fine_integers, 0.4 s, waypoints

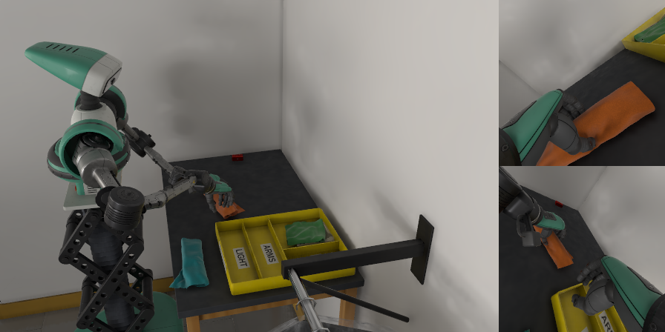R 411 -156 131, 6 8 -100, 71 70 10, 26, tips 15 26 124, 21 68 125, 4 67 125, -13 68 122, -28 69 109. L 451 64 34, 39 9 -92, -89 -20 -40, 45, tips 15 -10 125, 21 -70 126, 4 -69 126, -13 -67 122, -27 -69 109. Base. Camera 246 -1619 1069, 17 87 -47, 98 -20 -3
41131,-15563,13102,11973,28714,1459,2597,1533,2623,12431,2097,6757,12534,401,6685,12528,-1295,6773,12170,-2787,6934,10912,45106,6364,3391,-21863,17433,-3543,4464,1519,-972,12473,2116,-6962,12626,427,-6910,12611,-1277,-6697,12216,-2717,-6879,10932,0,0,0

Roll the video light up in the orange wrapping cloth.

41136,-15559,13100,11972,28715,1459,2587,1479,2546,12478,2102,6762,12493,413,6736,12592,-1293,6779,12167,-2783,6940,10909,45027,6363,3210,-21878,17454,-3507,2981,1561,-1834,12374,2117,-6173,12389,414,-6456,12426,-1285,-6005,12138,-2716,-6222,10933,-10,10,1
